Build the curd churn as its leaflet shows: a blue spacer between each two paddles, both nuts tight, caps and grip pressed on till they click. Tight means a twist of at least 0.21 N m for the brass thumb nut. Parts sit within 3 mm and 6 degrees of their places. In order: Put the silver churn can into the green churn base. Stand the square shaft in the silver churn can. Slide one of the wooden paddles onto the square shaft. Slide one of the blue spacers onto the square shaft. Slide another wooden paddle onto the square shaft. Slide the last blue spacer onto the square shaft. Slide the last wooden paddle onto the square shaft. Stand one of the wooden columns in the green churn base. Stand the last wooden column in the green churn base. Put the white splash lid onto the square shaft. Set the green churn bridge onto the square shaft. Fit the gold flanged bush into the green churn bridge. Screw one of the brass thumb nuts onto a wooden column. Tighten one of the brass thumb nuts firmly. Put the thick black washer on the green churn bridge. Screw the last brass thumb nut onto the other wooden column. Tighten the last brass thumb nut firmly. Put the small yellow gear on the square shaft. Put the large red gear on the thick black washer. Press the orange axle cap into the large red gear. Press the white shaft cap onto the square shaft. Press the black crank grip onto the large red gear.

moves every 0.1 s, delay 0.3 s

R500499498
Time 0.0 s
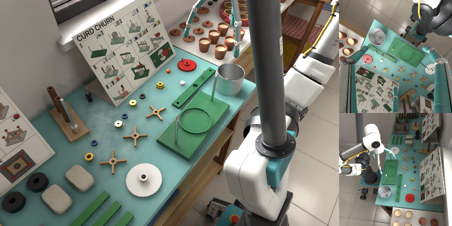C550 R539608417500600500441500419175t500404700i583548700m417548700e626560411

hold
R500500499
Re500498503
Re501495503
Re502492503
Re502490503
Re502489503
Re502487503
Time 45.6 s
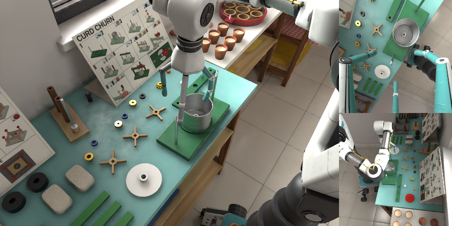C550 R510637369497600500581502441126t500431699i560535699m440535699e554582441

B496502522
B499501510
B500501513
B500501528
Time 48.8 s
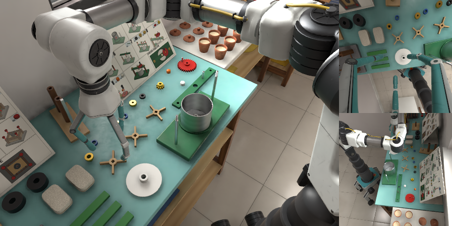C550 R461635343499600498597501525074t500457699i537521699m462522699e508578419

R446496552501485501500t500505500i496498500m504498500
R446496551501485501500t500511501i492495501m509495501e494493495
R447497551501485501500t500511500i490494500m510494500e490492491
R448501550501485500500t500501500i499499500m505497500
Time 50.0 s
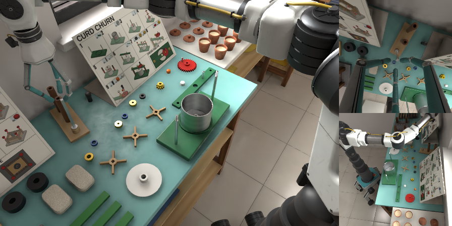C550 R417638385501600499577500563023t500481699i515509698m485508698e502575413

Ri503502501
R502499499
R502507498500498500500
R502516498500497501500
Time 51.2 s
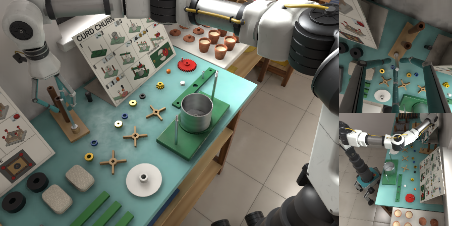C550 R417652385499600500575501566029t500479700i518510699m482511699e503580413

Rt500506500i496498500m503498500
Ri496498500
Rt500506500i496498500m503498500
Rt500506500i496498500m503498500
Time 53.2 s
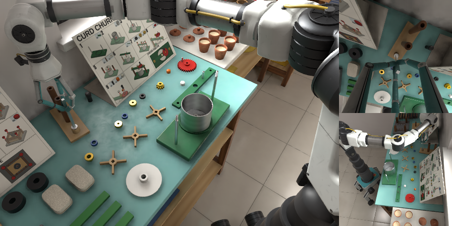C550 R417653385499600500575501566002t500498698i508504699m490505699e503580413

Rt500504499i490497497
hold
Rm510497497
Ri489496496
R501495499
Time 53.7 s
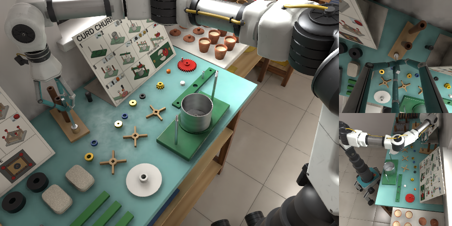C550 R417652385499600500575501566002t500498698i508504699m490505699e503580414

R501485499m511497496
R502472499t500504498
R505465499i488496496
R511464500501499500500
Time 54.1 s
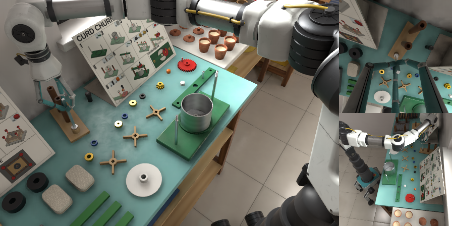C550 R417652385499600500575501566002t500498699i508504699m490505699e503580414

R526469501
R541474502500497500500
R557479504500497500500t500503499m512496496
R567482505500496499500i488497495
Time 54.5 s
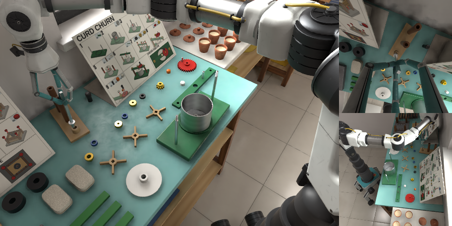C550 R418644385499600500575501566002t500498698i508504699m490506699e503577415

R573484505500496499500
R574485505500496499500
R575486505499496499500m511497496
R575486505
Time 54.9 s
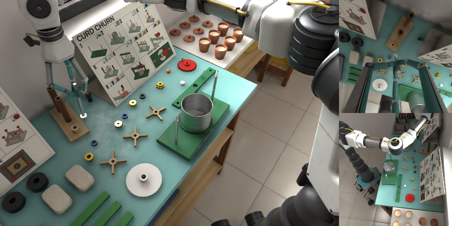C550 R435636387498600501573501569002t500498698i507504699m490505699e517574428

R575486505499497499500i488497496
R575486504500497499500m512496496
R575485504500496499500
R575486504500496498500
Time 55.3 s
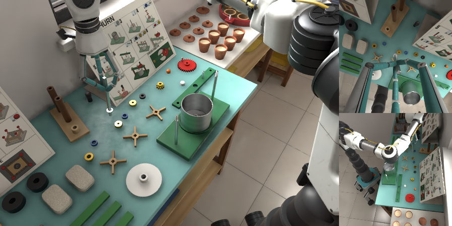C550 R458632389498600501570501572002t500498698i507504699m490506699e535571439

R575486505499496498500t500502499e567484517
R575487505499496499500
R575487505499496499500
R575489504500496499500t500502500
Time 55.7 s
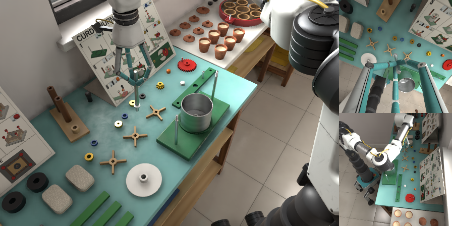C550 R481628391498600501567501574002t500498698i508504699m490505699e554565445

R574491504500496499500e579488499
R571496504m512497495e581491494
R560503503499497499500i487498495e573495491
R546512502
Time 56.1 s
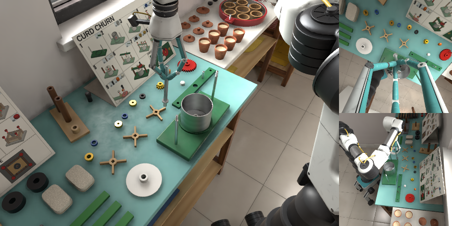C550 R502625393498600500564501577002t500498698i508504699m490505699e572562447

R527524500500498499500i488498496
R513535500500499499500
R505539499m512497496
R502536500
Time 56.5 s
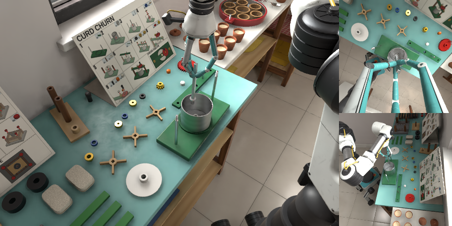C550 R522626394498600500561501579002t500498699i507504699m490505698e595559446

R501525499e503502500
R501513499
hold
hold
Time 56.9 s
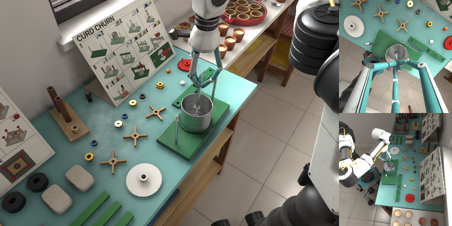C550 R525638394499600500561501580002t500498699i508504699m490506698e598558445

hold
hold
hold
hold
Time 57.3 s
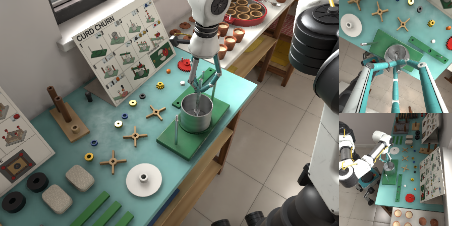C550 R525641394499600500561501580002t500498699i508504699m490506699e598559445

R499499498
hold
hold
R499499499
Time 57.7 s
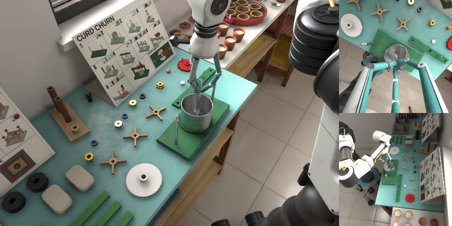C550 R525641394499600500561501580002t500498699i508504699m490506699e598559445

hold
hold
hold
hold
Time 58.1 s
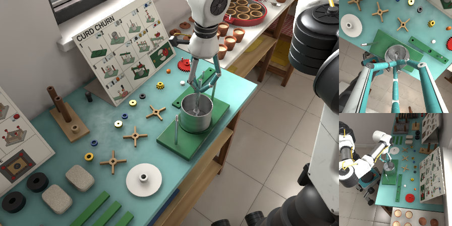C550 R525641394499600500561501580002t500498699i508504699m490506699e598559445

R501500500
R501501502
R501502503
R500503503
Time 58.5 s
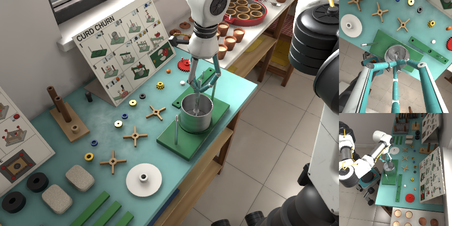C550 R525641394499600500561501580002t500498699i508504699m490506699e598559445

R500504502
R500505500
R500506499
R500506498
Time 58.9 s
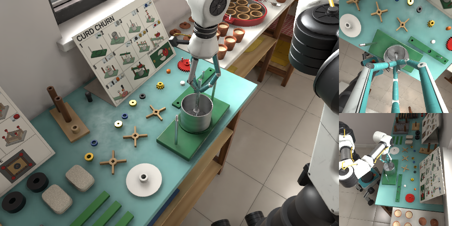C550 R525642395499600500561501580002t500498699i508504699m490506699e599559445

R500506498501501500500
R500505497
R500505497502502500500
R500505497502502500500
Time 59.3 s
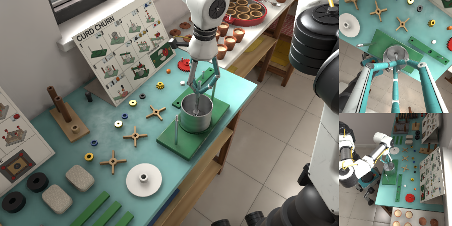C550 R525644396499600500561501580002t500498699i508504699m490506699e598559445

R500506497502502500500
R500506496502502499500
R500506496502502499500
R499505496502502500500
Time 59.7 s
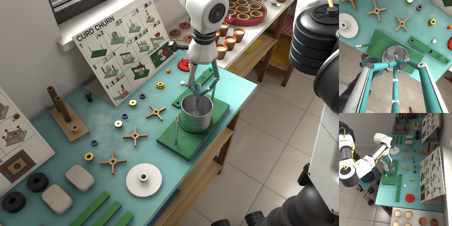C550 R525646395499600502562499578002t500498699i508504699m490506698e596559445

R499503497501502500500
hold
hold
hold
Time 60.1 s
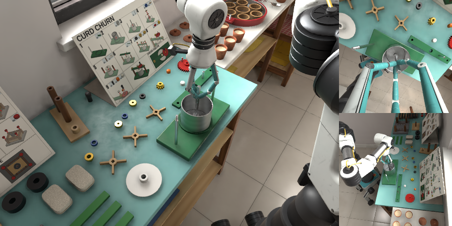C550 R524649395500600504564497577002t500498699i508504699m490506698e593559446

R501499499i491498497m509498497
Rt500501500i497499499m503499499
Rt500499500i501500500m499500500
Rt500498500i501501500m499501500
Rt500498500i501501500m499501500
Rt500497500i502502500m498501500
Rt500493500i504503500m495503500
